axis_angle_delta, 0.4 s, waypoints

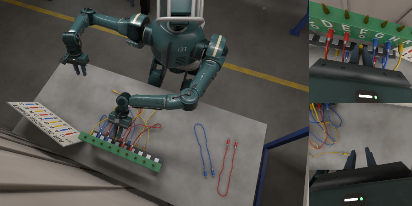R 361 -433 1033, 32 6 -95, 17 -99 0, 28. L 596 -111 961, 70 0 -71, -2 -100 -1, 13. Base. Camera 742 191 1935, -36 -18 -91, -37 93 -3

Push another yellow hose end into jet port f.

right position: 0.0 0.0 0.0; rotation: -0.16 -0.71 -0.69 0.4
left position: 0.6 0.1 -0.2; rotation: -0.62 -0.77 -0.15 0.3; gripper: 0.0
base: 0.0 0.0 0.0
